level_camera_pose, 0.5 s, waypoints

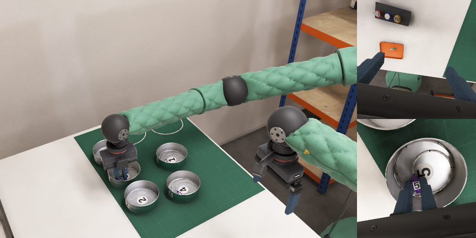R -183 933 927, 0 100 0, 90 0 43, 14. L 242 718 664, 0 100 0, -49 0 87, 110. Camera 953, 1 60 80, 100 -1 0
R454733482500600500590500543014 L560679416500600500451500587110

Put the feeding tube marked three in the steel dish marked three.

R454733482500600500590500543029
